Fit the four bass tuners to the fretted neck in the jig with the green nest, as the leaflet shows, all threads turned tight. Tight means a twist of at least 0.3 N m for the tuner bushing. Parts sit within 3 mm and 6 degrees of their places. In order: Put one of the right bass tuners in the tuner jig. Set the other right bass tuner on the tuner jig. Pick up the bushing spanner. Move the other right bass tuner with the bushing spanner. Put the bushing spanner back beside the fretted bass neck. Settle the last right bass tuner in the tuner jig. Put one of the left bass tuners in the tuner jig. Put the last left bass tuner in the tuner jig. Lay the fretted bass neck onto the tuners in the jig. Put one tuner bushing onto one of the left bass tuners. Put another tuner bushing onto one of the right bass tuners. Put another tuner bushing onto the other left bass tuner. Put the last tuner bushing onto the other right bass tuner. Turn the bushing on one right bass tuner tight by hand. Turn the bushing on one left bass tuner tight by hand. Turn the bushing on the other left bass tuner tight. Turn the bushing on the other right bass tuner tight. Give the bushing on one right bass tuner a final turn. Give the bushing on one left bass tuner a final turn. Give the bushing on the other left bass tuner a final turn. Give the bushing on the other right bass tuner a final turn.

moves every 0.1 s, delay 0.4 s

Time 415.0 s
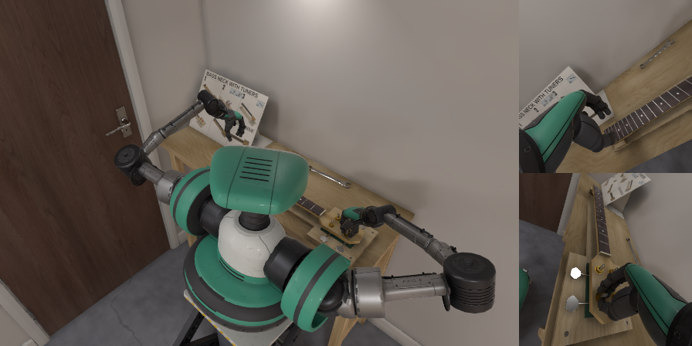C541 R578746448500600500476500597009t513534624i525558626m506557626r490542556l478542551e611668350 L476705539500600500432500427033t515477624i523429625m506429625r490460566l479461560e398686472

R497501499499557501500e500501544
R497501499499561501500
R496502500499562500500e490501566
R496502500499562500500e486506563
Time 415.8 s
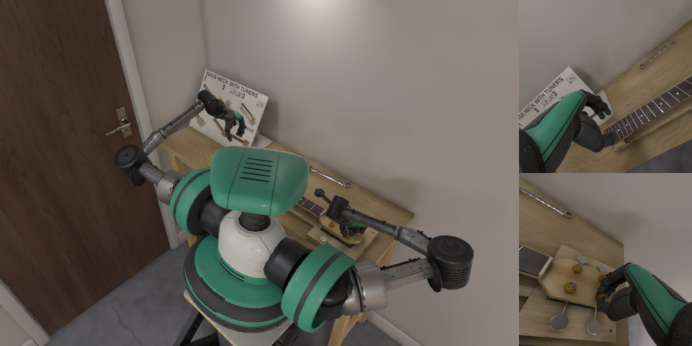C541 R578746448499600500594501535009t515533624i525558626m506557625r490543556l478542551e609677375 L476705539500600500432500427033t515477624i523429625m506429625r490460566l479461560e398686472

R498502501499548500500e475474528
R497503501500540501500e474473522 Le500501500
R498503501500533501500e465460521
R499502502500520500500i497488496m500491496e471468515
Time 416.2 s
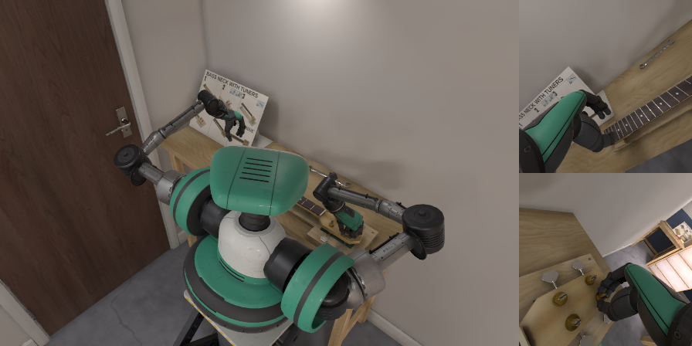C541 R578745448500600499589500455009t515533624i525558625m506557626r490543556l478542551e599668394 L476705539500600500432500427033t515477624i523429625m506429625r490460566l479461560e398686472

R499502502
Rm500493497
hold
Rt505511497i497490497m499494497
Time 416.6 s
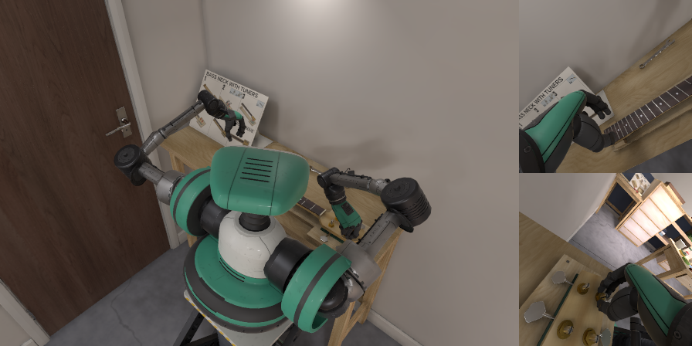C541 R578745448500600499561499420009t515533624i525558625m506557626r490543556l478542551e587655402 L476705539500600500432500427033t515477624i523429625m506429625r490460566l479461560e398686472

R499501501t502505499i499496499m500497499
R499500501501498500500t500499500i500501500m500501500
R499495501501481500500i500501500e508499491
R500489500501458500500t500498500i500502500m500502500e518500480
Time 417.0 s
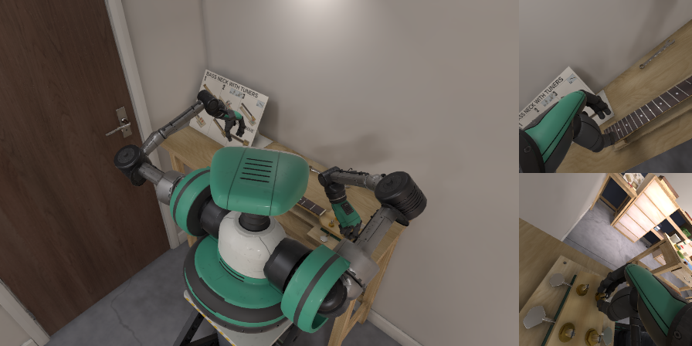C541 R578745448500600499560499420009t515533624i525558626m506557626r490543556l478542551e587655402 L476705539500600500432500427033t515477624i523429625m506429625r490460566l479461560e398686472

R500488500501443500500t500497500i500501499m500502499e520494472
R500493499502439499500i500502499m500503499r500500501e516488469
R500498499502438499500t500499500i499503499m500505499r500499502l500499501e515487465
R500499499501438499500i499502500r500498506l501498505
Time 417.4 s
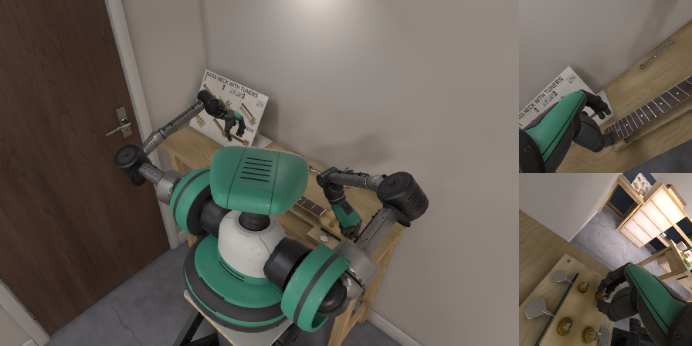C541 R578743449499600499585500448013t515532624i525561626m506558626r490543556l478542551e590655398 L476705539500600500432500427033t515477624i523429625m506429625r490460566l479461560e398686472

R500499499501438500500r500499504l500498504e519492450
R500499499501439500500r500499506l501498506e526509442
R500499499502440500500r500499505e532533434
R501499498502441500500r500499505l501500504e528539432
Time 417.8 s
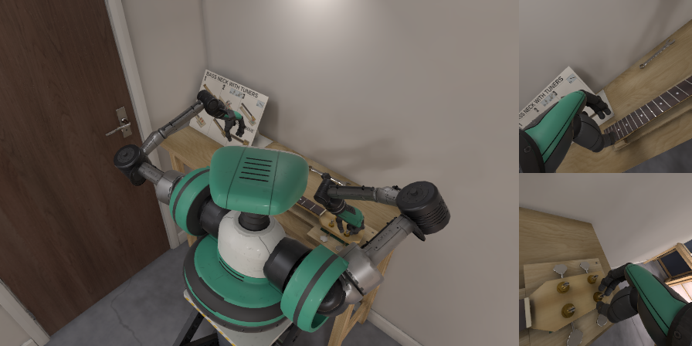C541 R578742448500600499598500520018t515530624i524563625m506563625r490542558l478541552e597650384 L476705539500600500432500427033t515477624i523429625m506429625r490460566l479461560e398686472

R503499498502446500500r500500502l500500502
R502499499502453500500r500500501
R501500501501459500500
R501500501501462500500
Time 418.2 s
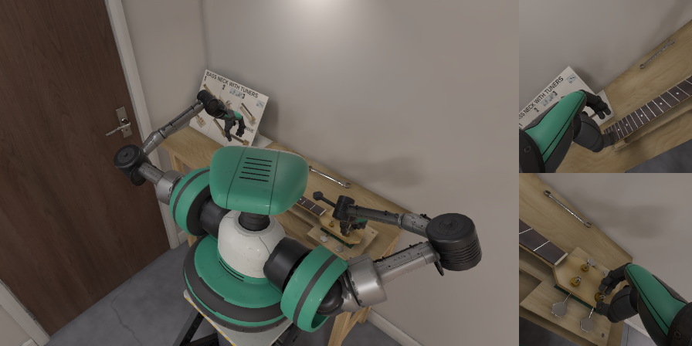C541 R577742448500600499551501586018t515530624i524564625m506564625r490540565l479539558e608659361 L476705539500600500432500427033t515477624i523429625m506429625r490460566l479461560e398686472

R502498502501465500500e502506492
R503498501501467501500e506523494
R502500501501467501500e509536496
R502501500501462500500e508544503
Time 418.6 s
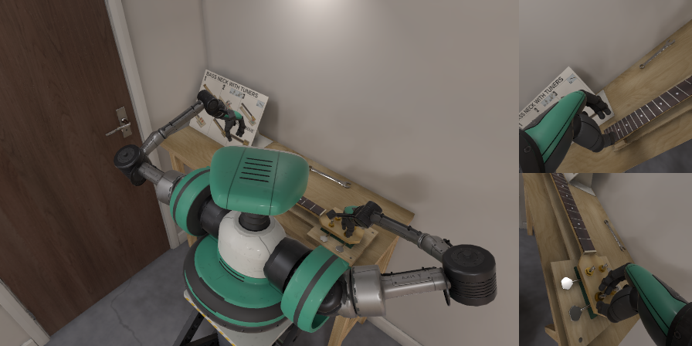C541 R578742448501600499492501600018t515530624i524564625m506564625r490540566l478539559e609661351 L476705539500600500432500427033t515477624i523429625m506429625r490460566l479461560e398686472

R502501500500455499500e507544512
R502499500500449500500
R500502500500444500500
R500499502501440500500
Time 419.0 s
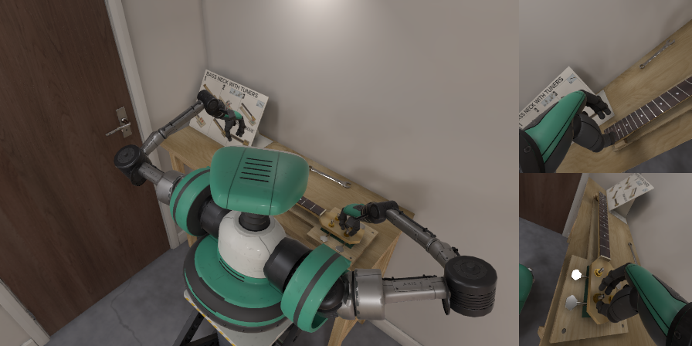C541 R578742448500600499447501585018t515530624i524563625m506564625r490540566l478539559e612673350 L476705539500600500432500427033t515477624i523429625m506429625r490460566l479461560e398686472

R500500502500438500500e492506555
R499501502500438499500
R499500501500438499500e484495555
R499500501500438499500e481492551
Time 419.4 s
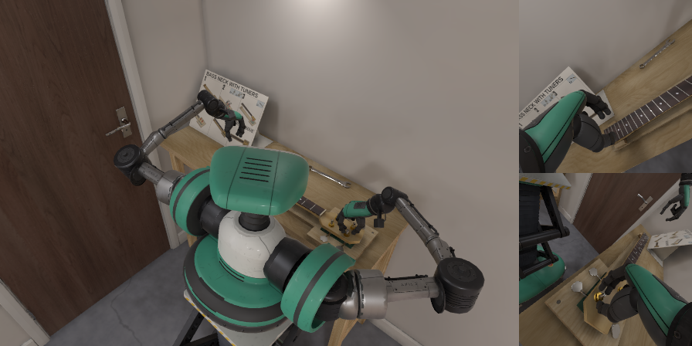C541 R578742448500600500403500525018t515530624i524563625m506564625r490540566l478539559e612683363 L476705539500600500432500427033t515477624i523429625m506429625r490460566l479461560e398686472

R500500501500438498500
R500502501501438498500e479487539
R499506500501438497500e480481532
R500508500500449497500e485485521
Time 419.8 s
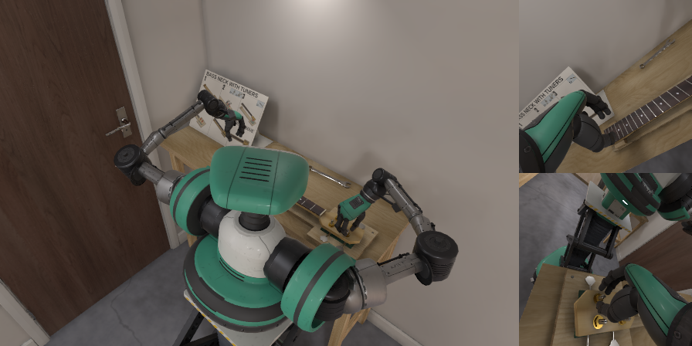C541 R578742448498600500418499443018t515530624i524563625m506564625r490540566l478539559e606683384 L476705539500600500432500427033t515477624i523429625m506429625r490460566l479461560e398686472

R501509500499471498500
R502507500500490498500
R502504500
R501502500
